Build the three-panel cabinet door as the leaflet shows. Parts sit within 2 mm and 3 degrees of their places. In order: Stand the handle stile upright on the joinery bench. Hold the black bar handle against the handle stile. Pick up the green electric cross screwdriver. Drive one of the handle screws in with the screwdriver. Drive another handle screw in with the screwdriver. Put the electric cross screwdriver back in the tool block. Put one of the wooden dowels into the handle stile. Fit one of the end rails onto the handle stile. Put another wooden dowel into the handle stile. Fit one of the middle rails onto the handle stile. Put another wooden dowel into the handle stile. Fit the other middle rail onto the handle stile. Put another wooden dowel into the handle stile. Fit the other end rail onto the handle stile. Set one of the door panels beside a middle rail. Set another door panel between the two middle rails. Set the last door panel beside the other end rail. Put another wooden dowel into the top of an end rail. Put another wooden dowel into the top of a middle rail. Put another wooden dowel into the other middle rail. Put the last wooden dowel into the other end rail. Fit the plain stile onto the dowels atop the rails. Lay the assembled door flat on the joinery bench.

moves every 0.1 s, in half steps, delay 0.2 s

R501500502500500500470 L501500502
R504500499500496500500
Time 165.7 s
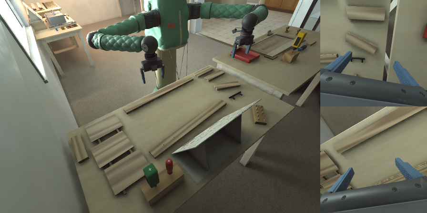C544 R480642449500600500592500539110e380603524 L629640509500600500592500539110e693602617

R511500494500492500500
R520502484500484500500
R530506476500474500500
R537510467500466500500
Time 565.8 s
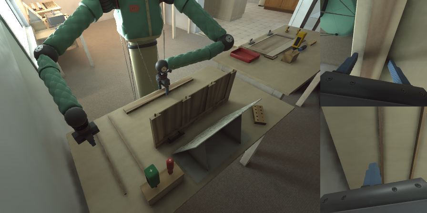C544 R400680362500600500573500568000e329597462 L493696487500600500559500419080e608627535

L501500502
hold
R503498503500500500540 L501502502500500500460
R509488507497496499540 L501500502500500500460
R520472514494490496540 L501500502500500500460
R539448524489484493535 L501500502500500500460
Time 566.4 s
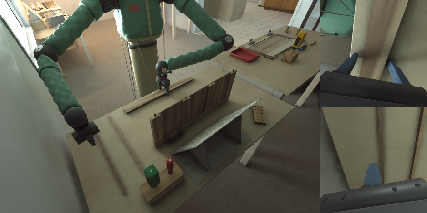C544 R400680362500600500573500568000e329597462 L493697487500600500559500419080e608627536

R557430532486476492500 L501500502500500500460
R568418539482472492500 L501492502500500500490
R570416540481472490500e479474506 L503480501500500500490
R575414542481470490500 L506460498500500500490
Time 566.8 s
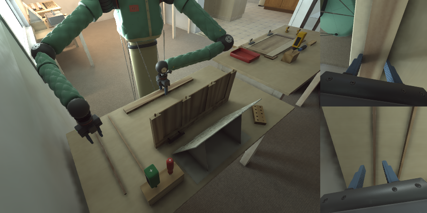C544 R407670366504600494565502576045e324595464 L493697487500600500559500419055e608627536

R575414542480470492500 L512446493
R576420544480470492500 L532444482500500504500
R579418546478470493500 L553448470498500507500
R579422546479472495500 L577458459499498509500e556446530
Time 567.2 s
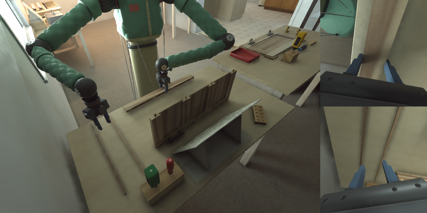C544 R422653374513598482548510587045e319590466 L494690486500600501559500419055e609624534

R584422548477472496500 L592468453502498510500e558442536
R584428548477472496500 L595470450502498510500
R585430550477472496500e517486483 L591466447503498509500
R588436553475472496500e526484478 L585456443506498511500
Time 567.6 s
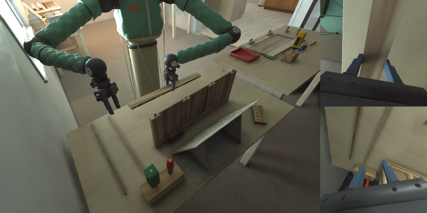C544 R438637383521593470530523593045e319587465 L508681478494600501559504419055e619614540

R590442554474474499500e531490476 L577448442508498510500
R593450555475474501500 L565440440510498509500
R593454555475474501500 L554430439512498510500
R596462558475474501500 L541420438513500512500
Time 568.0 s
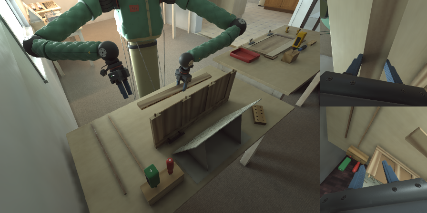C544 R456623394530586459512539591045e323584461 L526673466487599505558512420055e627604545

R597472560473476502500 L528412438515500512500
R600480563471476502500 L516408439516500509500
R600488563471478502500e571512467 L504406441519500510500e477470438
R602496563471478502500 L496402442519500512500e471470432
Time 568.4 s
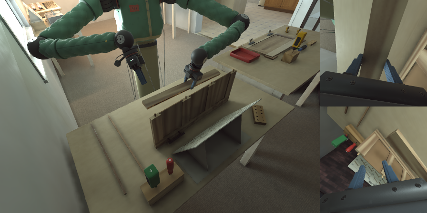C544 R476615405537578450496555583045e333585455 L535657453479597515557524422055e628598541

R601502561470478505500 L492402443521500511500e465472430
R600508563470480505500 L490408444523500511500e460476427
R598512564470480505500 L489418448521500509500e459476430
R592514560470482505500 L494440460516500509500
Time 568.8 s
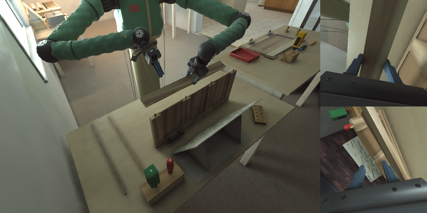C544 R497614417544568441482571568045e348587449 L535638441473592529555540426055e623591528

R587512555472484506500 L497458474511500507500
R565512544479488506500 L500482487
R543508531486492503500
R518504515492496501500
